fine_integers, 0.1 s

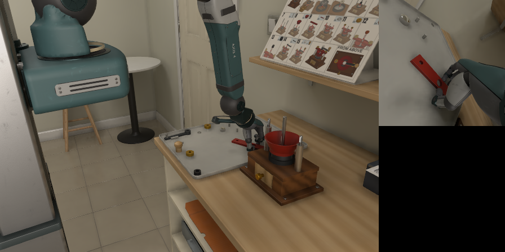R 618 88 2, 11 -16 -98, 93 37 5, 13, tips 17 27 107, 18 65 108, 6 44 69. Base. Camera -37 -667 525, 42 81 -40, 88 -48 -4
61811,8761,214,16616,24433,-1010,1292,1746,2673,10655,1800,6538,10781,638,4392,6882,0,0,0

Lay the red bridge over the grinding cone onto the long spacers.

61816,8769,1053,16618,24431,-1007,0,1802,3507,10316,1943,5597,10358,638,4391,6633,-2,0,1
